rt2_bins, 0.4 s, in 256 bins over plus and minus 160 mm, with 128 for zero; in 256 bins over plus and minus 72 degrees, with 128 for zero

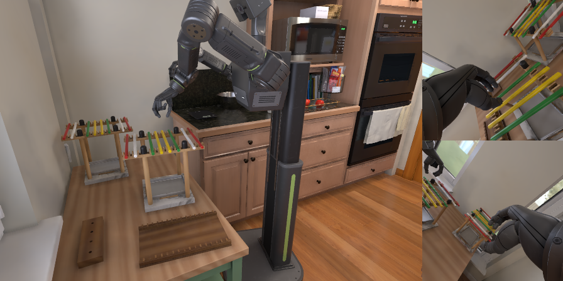R 392 -390 491, 34 19 -92, 81 44 39, 38, tips 12 13 105, 20 64 106, 5 65 106, -8 34 56, -18 33 50. L 465 34 374, 8 5 -100, -99 -11 -9, 21, tips 12 -22 105, 20 -56 105, 5 -56 105, -8 -34 56, -18 -33 50. Base. Camera 423 1023 614, -15 -93 -35, -99 17 -2

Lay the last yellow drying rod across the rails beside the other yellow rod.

1 128 128 128 128 128 128 134 128 128 128 128 128 128 128 128 128 128 128 128 128 128 128 128 128 128 128 128 128 187 128 128 128 128 128 128 128 128 128 128 128 128 128 128 128 128 128 128
